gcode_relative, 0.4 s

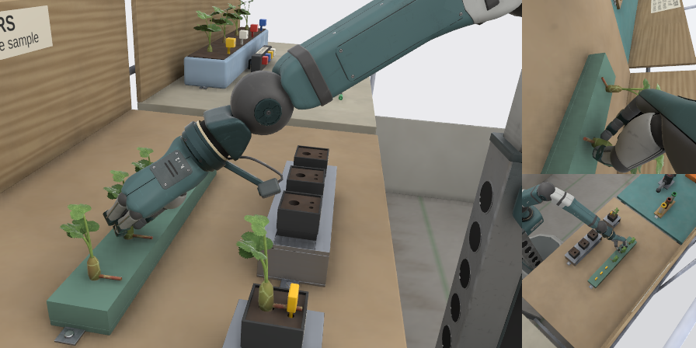R 258 -711 874, -34 -53 -78, 84 -55 0, 2, tips 15 35 124, 16 60 126, 6 44 74. Base. Camera 771 -494 1199, -91 -9 -41, -12 99 5

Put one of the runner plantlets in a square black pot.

G91 G1 X0.2 Y0.3 Z16.4 A0.0 B0.0 C0.0 S0.0
M100 (thumb) 0.0 2.8 -0.8
M100 (index) 0.5 -1.4 -0.9
M100 (middle) 0.1 0.2 -4.2
